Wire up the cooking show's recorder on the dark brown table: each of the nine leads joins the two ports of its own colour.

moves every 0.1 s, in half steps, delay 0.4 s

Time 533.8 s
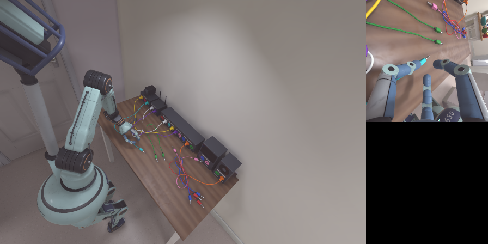C546 R466751427571562468490464407030t500478646i520511646m480512646e427633418

R500500500500500500500
hold
hold
R515502493
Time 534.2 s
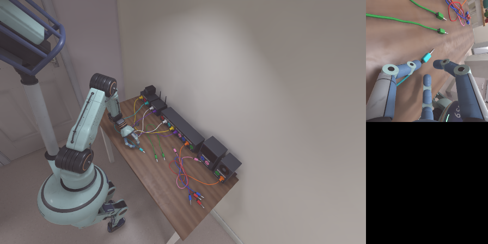C546 R466761424564564458477464410030t500478646i520511646m480512646e429639423

R529506483500502500500
R534512478
R532518478
R521524485
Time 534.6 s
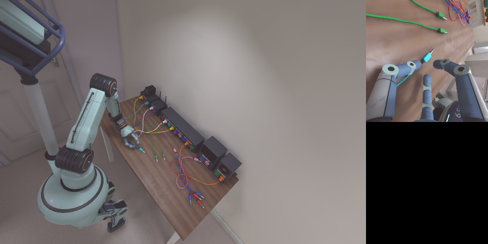C546 R466761424564564458477464410030t500478646i520511646m480512646e429639423

R509526494500500500500
R502516500
hold
Rt500499501
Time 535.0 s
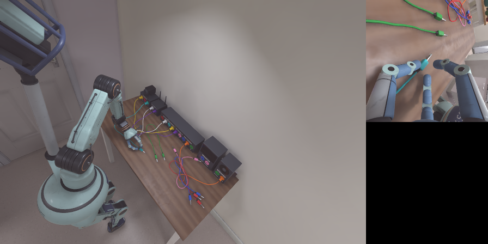C546 R472763421564564457476464410030t500478646i520511646m480512646e434641422

Rt500498501m499499501
Rt500504501i495497500m503497501
R500504500t500511500i490494500m509494500
R500506500i490494500m510493500
